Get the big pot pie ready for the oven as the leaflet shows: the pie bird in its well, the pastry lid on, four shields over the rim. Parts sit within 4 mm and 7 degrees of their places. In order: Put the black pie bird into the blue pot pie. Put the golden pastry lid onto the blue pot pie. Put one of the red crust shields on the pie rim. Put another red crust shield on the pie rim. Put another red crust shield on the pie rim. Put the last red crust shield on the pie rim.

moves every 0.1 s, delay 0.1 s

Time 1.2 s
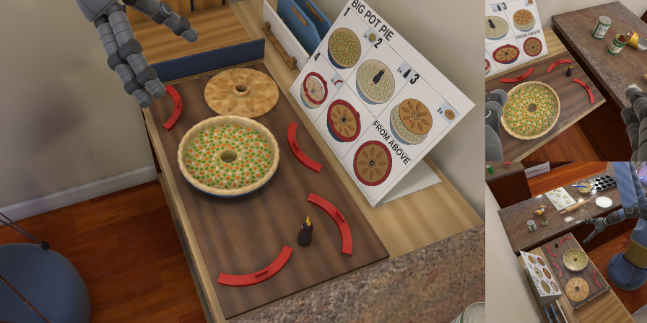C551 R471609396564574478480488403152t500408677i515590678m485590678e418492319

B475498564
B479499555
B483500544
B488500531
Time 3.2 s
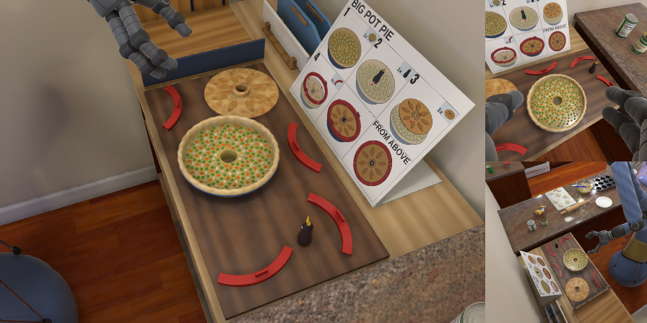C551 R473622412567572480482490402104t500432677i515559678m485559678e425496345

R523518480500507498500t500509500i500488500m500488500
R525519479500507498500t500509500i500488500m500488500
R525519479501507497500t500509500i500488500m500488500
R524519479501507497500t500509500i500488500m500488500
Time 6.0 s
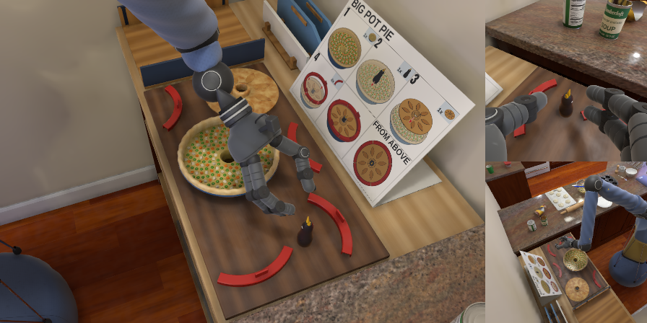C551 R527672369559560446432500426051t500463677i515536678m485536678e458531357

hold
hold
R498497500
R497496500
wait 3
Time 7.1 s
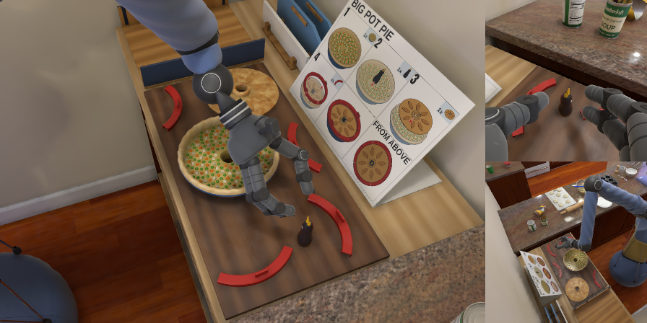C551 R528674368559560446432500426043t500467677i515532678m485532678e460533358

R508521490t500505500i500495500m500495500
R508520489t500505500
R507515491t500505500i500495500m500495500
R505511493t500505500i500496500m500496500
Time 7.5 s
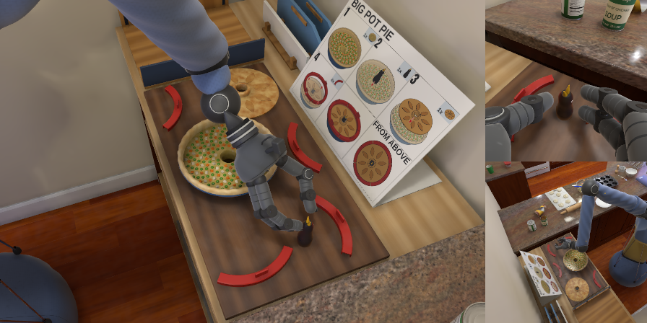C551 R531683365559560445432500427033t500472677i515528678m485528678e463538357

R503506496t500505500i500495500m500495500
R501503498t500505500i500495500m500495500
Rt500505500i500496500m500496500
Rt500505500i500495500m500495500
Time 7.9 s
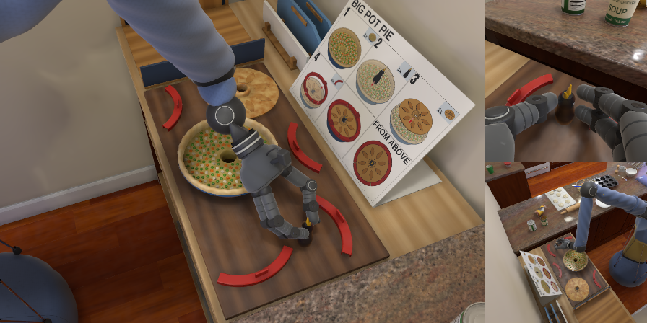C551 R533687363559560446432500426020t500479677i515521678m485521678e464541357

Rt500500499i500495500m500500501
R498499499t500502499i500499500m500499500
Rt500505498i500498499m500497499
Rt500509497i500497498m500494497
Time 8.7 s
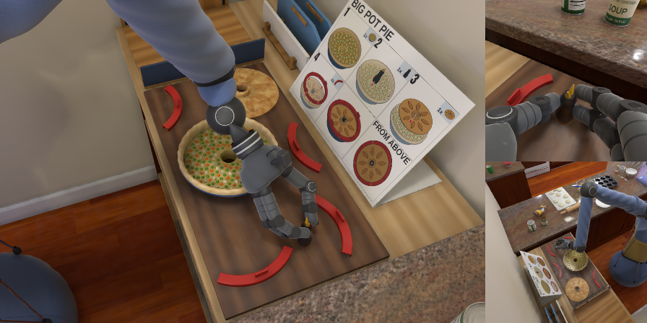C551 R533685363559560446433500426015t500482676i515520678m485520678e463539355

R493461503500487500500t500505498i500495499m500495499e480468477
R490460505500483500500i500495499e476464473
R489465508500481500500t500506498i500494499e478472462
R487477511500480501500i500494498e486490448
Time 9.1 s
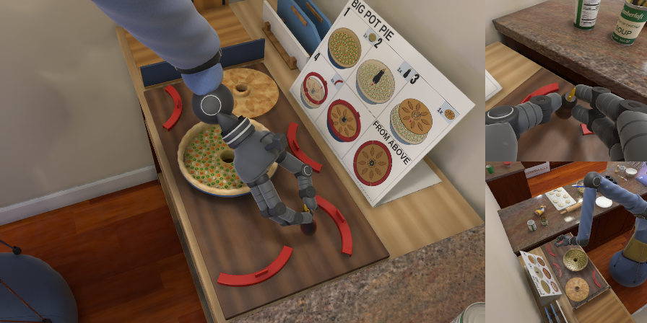C551 R530671365569560459448500414013t500483676i515519678m485518678e454525343

R485489513500480501500t500507498m500495498e492501447
R482497515500480501500t500508497i500493498m500494498e493504454
R480498520500480500500e493503458
R476498523500479500500e492506458
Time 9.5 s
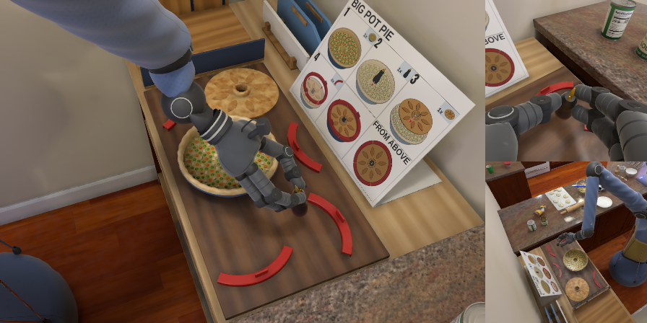C551 R526667370576561477472499404013t500483676i515519678m485518678e451524328

R474498525500479501500e492508455
R472499527500480501500e493512454
R471499529501480501500e492515453
R471500530501479501500e491518450
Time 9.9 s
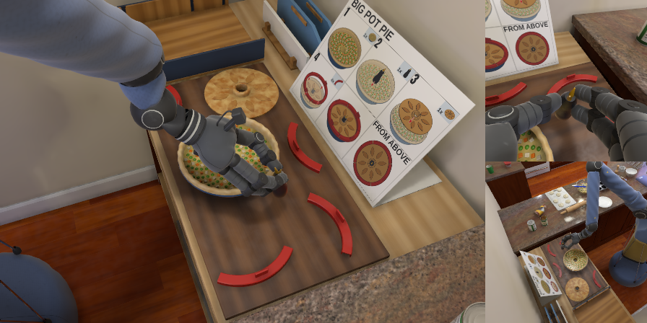C551 R515667381579562500501499400013t500483676i515519678m485518678e447525313

R472499529500479501500e491521450
R472499528500479501500e491525449
R474500526500479501500e490527449
R478500523500479501500e489526451
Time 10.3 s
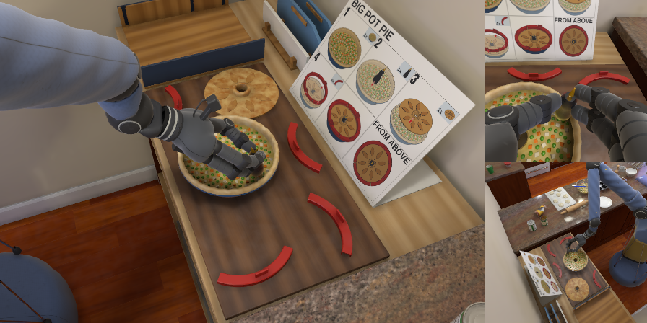C551 R504667394575563522529499404013t500483676i515519678m485518678e444531296

R481501520500479502500e488524456
R484501517500478501500e487519462
R486501515500478501500
R489500511500479501500
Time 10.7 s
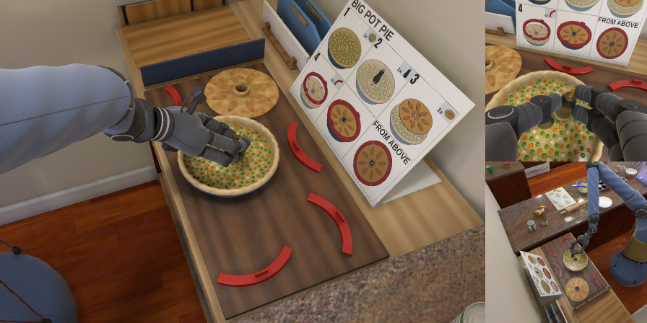C551 R495668404563564545559498420013t500483676i515519678m485518678e438540278

R492500509501480501500
R494500505501483501500
R496500503500487501500
hold
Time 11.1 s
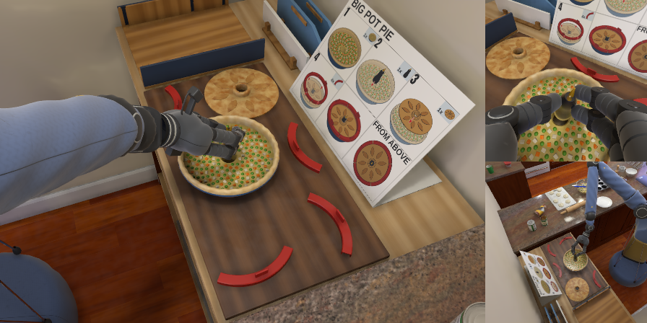C551 R492669407550564558576499435013t500483676i515519678m485518678e435542273

R499499500500497501500
R499498500
hold
hold
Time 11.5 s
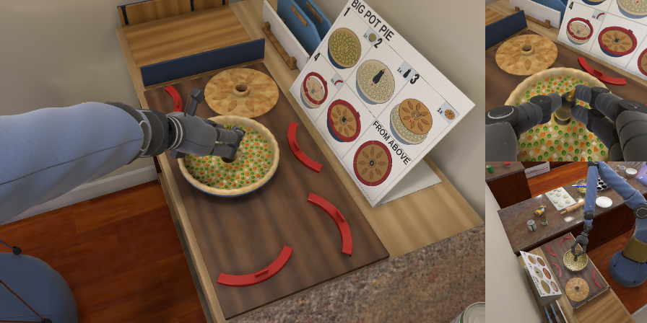C551 R491669408546565561581499441013t500483676i515519678m485518678e434542272

R498500501498502499500
R497502503496503498500
R497505506494505497500
R497508507492506497500
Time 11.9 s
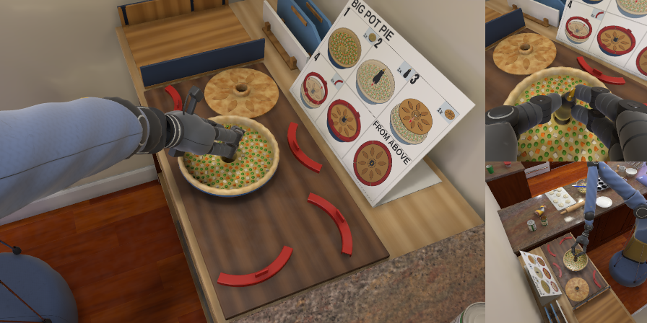C551 R491670408548566558579497439013t500483676i515519678m485518678e436542273

R497512505494505498500
R497513502497503499500
R498513500499501499500
R498512500
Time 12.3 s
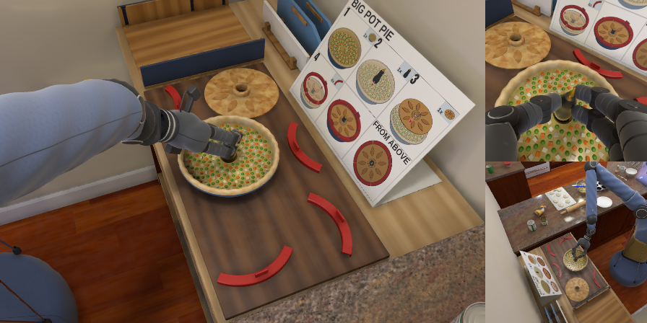C551 R491675410553569550575490435013t500483676i515519678m485518678e443546279

R499511500
R498509500
R498506500
R498504500
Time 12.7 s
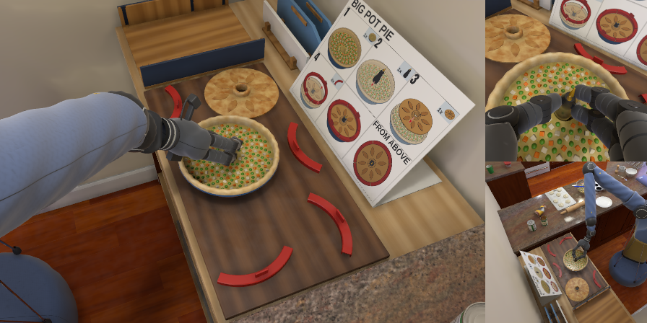C551 R491680410553569550575489435013t500483676i515519678m485518678e446551279

R499502500
R499501500
hold
hold
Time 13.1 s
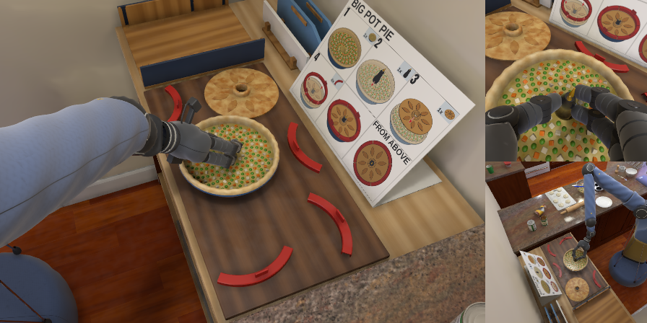C551 R491682410553568550575489435013t500483676i515519678m485518678e447553279

hold
Rt500504499i500496499m500497499
Rt500501500i500499500m500499500
R498497500t500499500i500501500m500501500
R498495500t500498500i500503500m500503500
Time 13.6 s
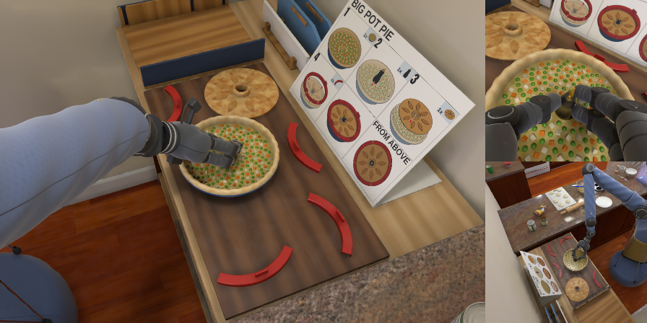C551 R491682410553568550575489435014t500482677i515519678m485518678e447553279

R499487501t500496500i500504500m500504500
R499478502499500500500t500492500i500507500m500508500e492481504
R499470508498501502500t500484500i500514500m500515500
R500467515497501505500t500478500i500521500m500522500
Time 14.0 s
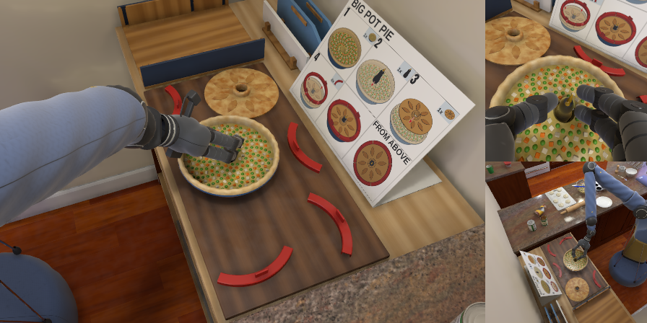C551 R491676410553569549575489435026t500476677i515525678m485524678e445548280

R502475524495502508500t500481500e510498516
R503485530494502509500e523520517
R505493531494502509500e529530519
R504495526494502508500e526524523
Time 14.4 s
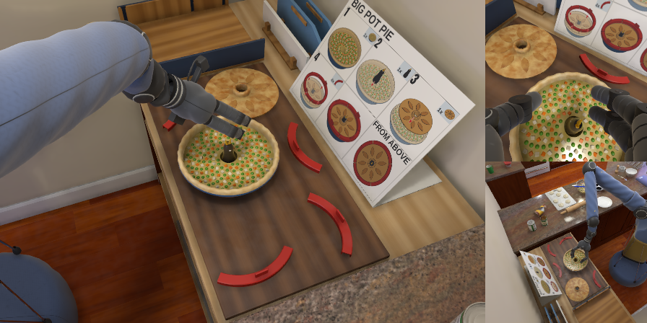C551 R492668421546577543574492434066t500455677i515543678m485543678e448546287

R502496523495502507500i500501500e521515525
R500497522496502507500e517506528
R501497523496502506500e513493533
R502497526495502507500e510482544
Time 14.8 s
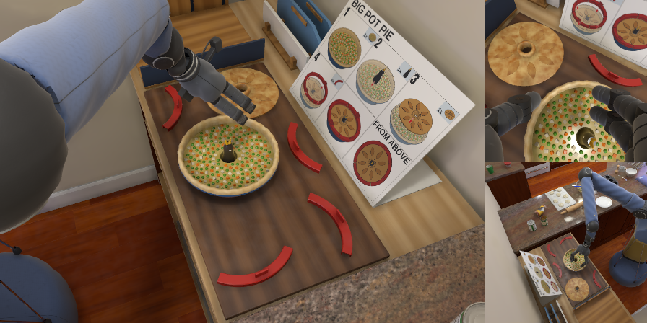C551 R493668430539585536573495432067t500454677i515544678m485544678e457551298

R503498530494501508500e507475552
R503498532494502509500
R504499534493502510500
R504502538492503511500
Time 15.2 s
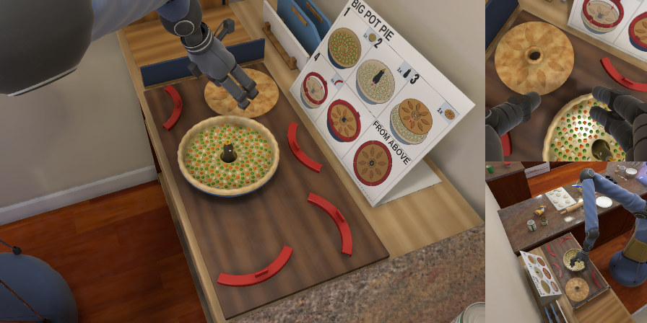C551 R495668442529592527571497430067t500454677i515544678m485544678e459540320

R505506541492503511500
R505513543491503511500
R505519543491503512500
R504523541491503511500
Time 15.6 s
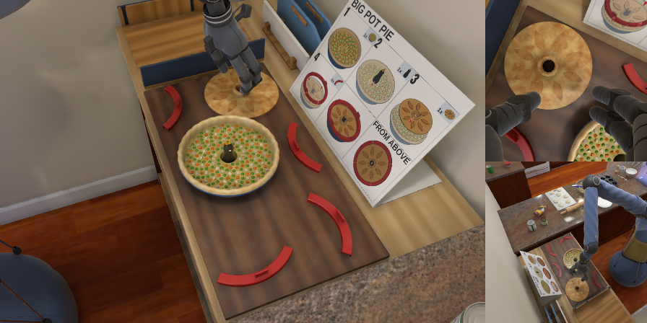C551 R497674461512599511568500427067t500454677i515544678m485544678e460534359

R504525537492503510500e505523570
R503521530494503508500e507527552
R501515519496502505500e509528531
R500506509e508521514
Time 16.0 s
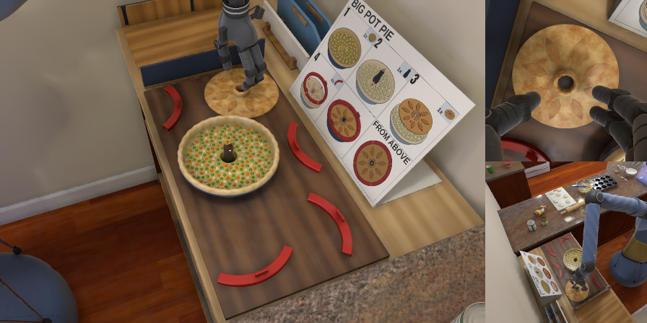C551 R499683473501600501565500424067t500454677i515544678m485544678e461541379

R499501503500500500500
hold
R498498500500500500500
hold
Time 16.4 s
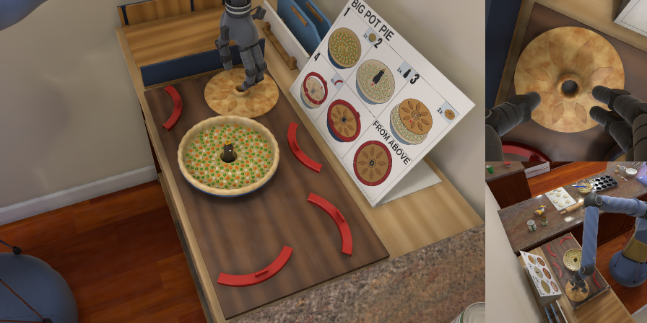C551 R499684475500600500565500424067t500454677i515544678m485544678e463545382

R499499500t500501500i500499500m500499500
R499502500t500505500i500495500m500495500
R500507499
R501512499t500505500i500495500m500495500
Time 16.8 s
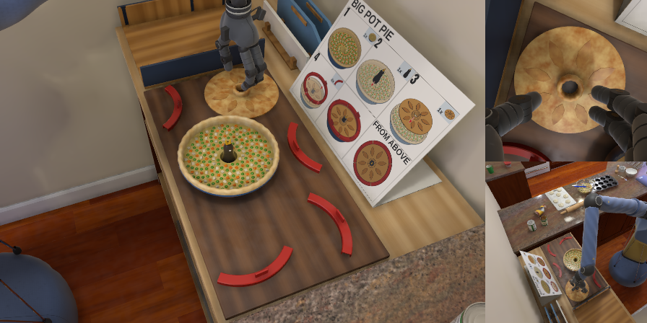C551 R499685475500600500565500424063t500457677i515542678m485542678e463545383

R502516500t500505500i500495500m500495500
R502516500t500505500i500495500m500495500
R501514499t500506500i500495500m500495500
R499509500t500506500i500494500m500495500
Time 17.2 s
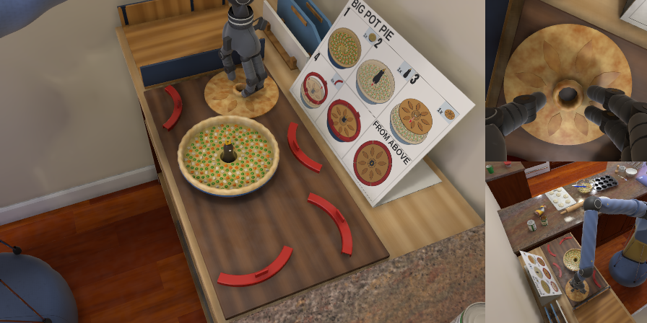C551 R500692475500600500565500424051t500462677i515536678m485536678e464549385

R498505500t500506500i500494500m500495500
R498502500t500506500i500494500m500495500
Rt500506500i500499500m500495500
Rt500502499i500498499m500499500
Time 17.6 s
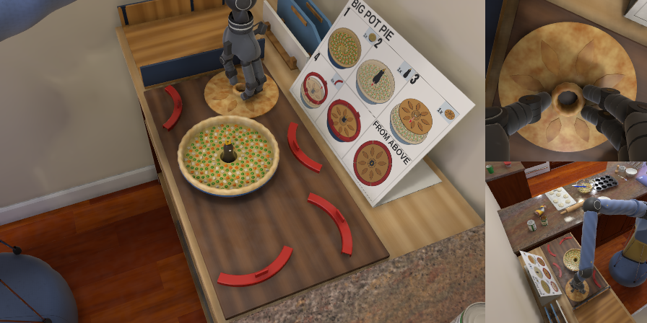C551 R500695475500600500565500424039t500469677i515531678m485531678e465551385

Rt500504498i500496499m500497499
Rt500506498i500494499m500496499
Rt500505499i500495499
Rt500505499
R499496499
R499491499i500495499
R498482499e500498496
R498472497t500506498
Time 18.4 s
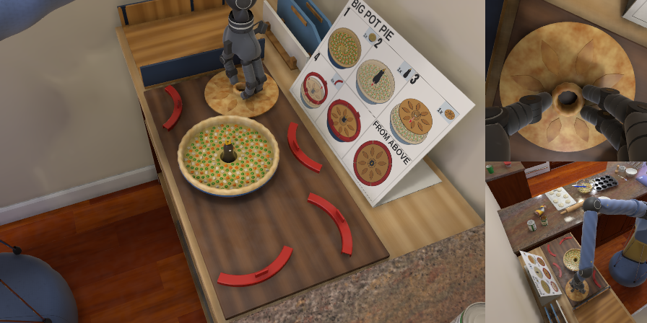C551 R501693475500600500565500424038t500470677i515530678m485531678e465550385

R498464492m500496499
R497460485i500495499
R495458476
R495458467e496482464
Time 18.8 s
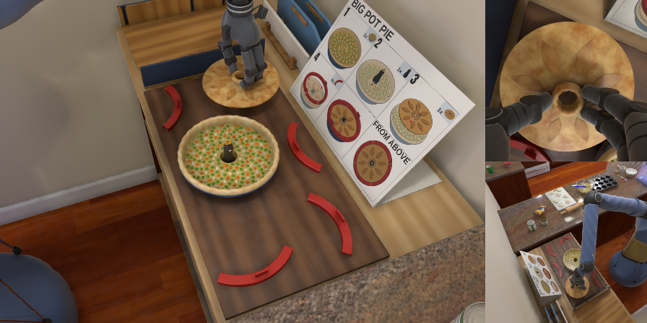C551 R500679470500600500565500424038t500470676i515530678m485531678e463543378

R494461459
R493465456
R493472456
R493481455
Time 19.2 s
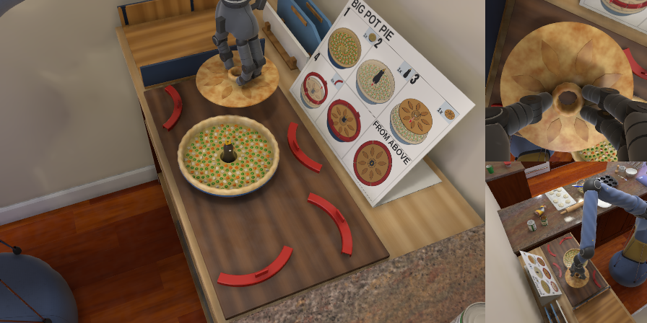C551 R498664453501600501565500424037t500470676i515530678m485531678e460535359

R493489454e500502457
R493495454
R494499454
R493501454
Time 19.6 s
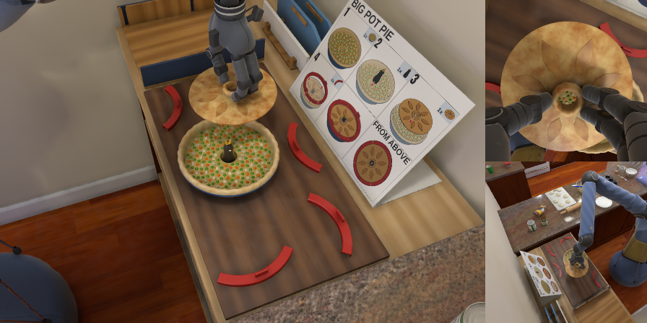C551 R496661435500600501565500424037t500471676i515530678m485530678e459534339

R493505457
R493510460
R495517468e504520473
R496522476
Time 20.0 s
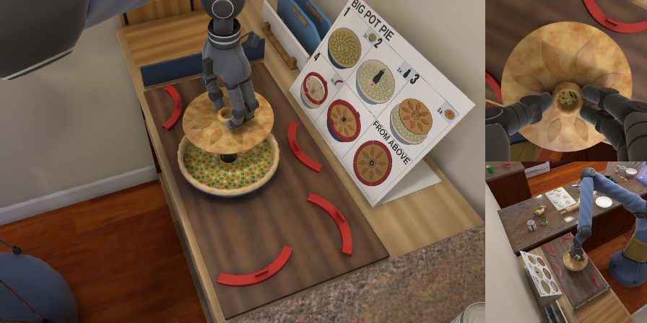C551 R493664417500600501565501424037t500471676i515530678m485530678e458538322

R497523485
R498519492
R498514497
R497508499
